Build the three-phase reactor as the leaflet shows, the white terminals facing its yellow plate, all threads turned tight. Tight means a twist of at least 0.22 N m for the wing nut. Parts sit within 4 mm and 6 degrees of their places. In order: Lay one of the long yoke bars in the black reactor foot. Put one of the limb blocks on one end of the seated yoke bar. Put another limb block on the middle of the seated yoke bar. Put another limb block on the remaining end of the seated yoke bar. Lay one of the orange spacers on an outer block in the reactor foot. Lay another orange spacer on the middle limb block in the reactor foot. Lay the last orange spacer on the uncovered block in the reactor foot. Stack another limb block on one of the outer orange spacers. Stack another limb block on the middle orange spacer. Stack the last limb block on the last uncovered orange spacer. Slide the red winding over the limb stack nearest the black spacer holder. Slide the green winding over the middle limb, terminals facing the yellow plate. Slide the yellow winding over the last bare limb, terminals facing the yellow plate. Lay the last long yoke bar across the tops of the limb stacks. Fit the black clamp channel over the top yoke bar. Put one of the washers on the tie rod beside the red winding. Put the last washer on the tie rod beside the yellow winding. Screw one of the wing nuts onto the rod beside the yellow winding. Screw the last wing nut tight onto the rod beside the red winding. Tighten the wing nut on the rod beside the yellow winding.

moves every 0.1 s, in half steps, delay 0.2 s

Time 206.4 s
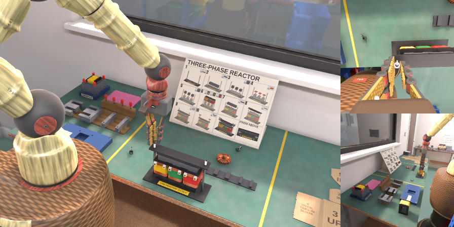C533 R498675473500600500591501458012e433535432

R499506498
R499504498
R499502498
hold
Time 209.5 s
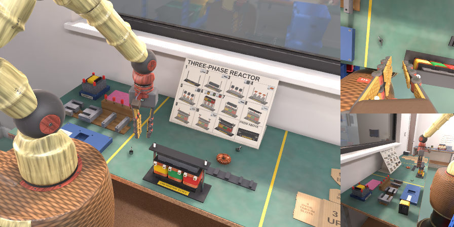C533 R486679488500600499598500483026e433536436

R458576546503478500500
R475562527503484500500
R489544509
R499522498
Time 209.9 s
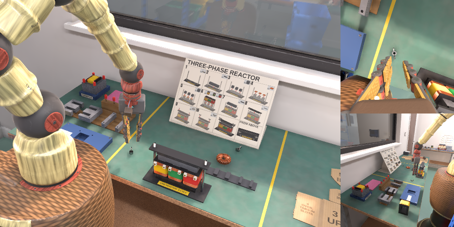C533 R476694499501600499600499500029e439542448

hold
hold
hold
hold
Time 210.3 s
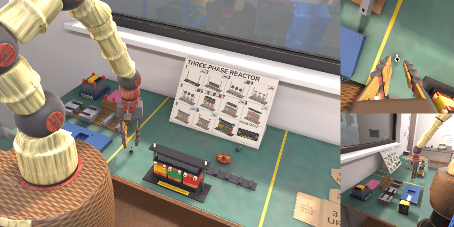C533 R474701501501600500600499503029e440545452

R499508498500498500500
R499520498500498500497
R499534498
R500542500500500500494
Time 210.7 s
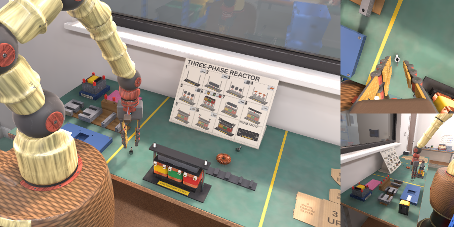C533 R474701501500600500600499503029e441546452

R500540497
R502526499
R500510497
hold
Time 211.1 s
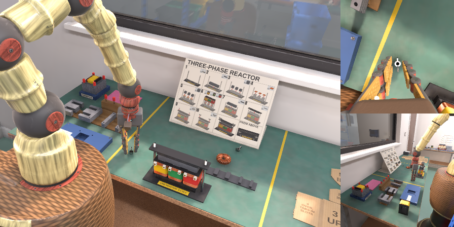C533 R474710501500600499600500504023e444551457

hold
R500498497501500502477
hold
R502498499500500500500
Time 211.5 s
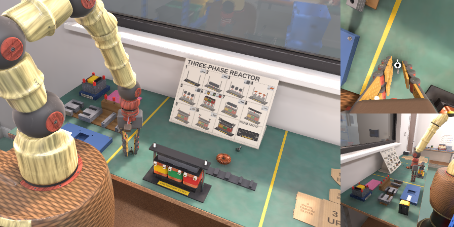C533 R474711501500600500600500504023e445551458

hold
R499496498
hold
hold
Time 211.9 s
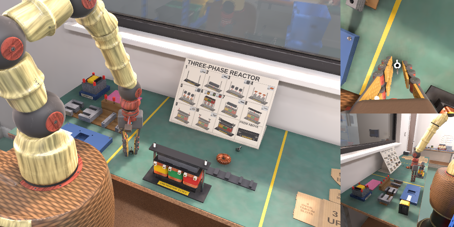C533 R474712501500600500600500504022e445552458

hold
hold
hold
hold
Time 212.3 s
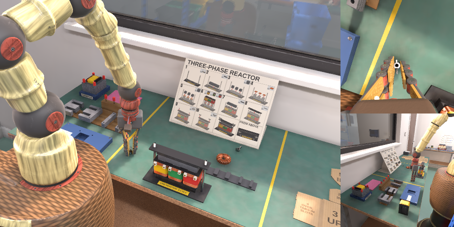C533 R474711501500600500600500504014e445552458

hold
R500484497
R500466497500494500500
R502436499500476500500
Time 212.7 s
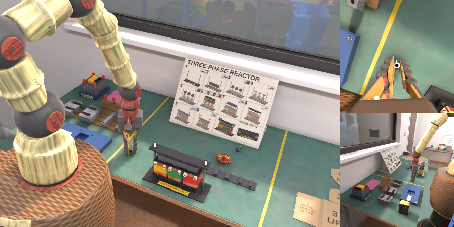C533 R474711501500600500600500504013e445552458

R503414495500456500500
R515404480500434500500
R530408464498420501500
R542416449497410500500
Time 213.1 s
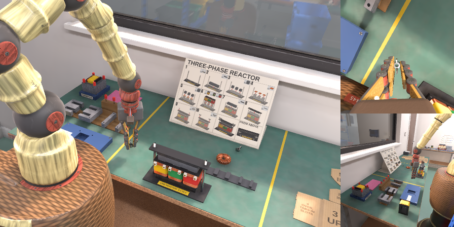C533 R475700501500600500598500520013e441545452

R549424443497406500500
R553430438499406498500
R555430434498404497500
R555432434498402497500
